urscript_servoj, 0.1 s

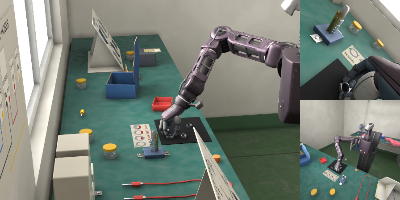R joints 100 40 -125 113 45 -42 75, 505 -85 16, 0 0 -100, 92 40 0, 17, tips 12 23 105, 20 52 106, 5 52 105, -9 34 56, -18 33 50. Torso joints 563. Base. Camera 332 1583 819, 14 -92 -37, -99 -14 -2
servoj([1.7492, 0.6912, -2.1785, 1.9647, 0.7879, -0.7344, 1.3005])
rq_move(203)
set_thumb([0.012, 0.023, 0.105])
set_index([0.020, 0.052, 0.106])
set_middle([0.005, 0.052, 0.105])
set_ring([-0.009, 0.034, 0.056])
set_little([-0.018, 0.033, 0.050])
set_torso([0.563])
set_base([0.000, 0.000, 0.0000])

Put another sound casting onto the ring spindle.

servoj([1.7484, 0.6903, -2.1802, 1.9641, 0.7896, -0.7342, 1.2992])
rq_move(254)
set_thumb([0.014, 0.031, 0.103])
set_index([0.019, 0.049, 0.105])
set_middle([0.005, 0.048, 0.104])
set_ring([-0.009, 0.034, 0.054])
set_little([-0.017, 0.033, 0.048])
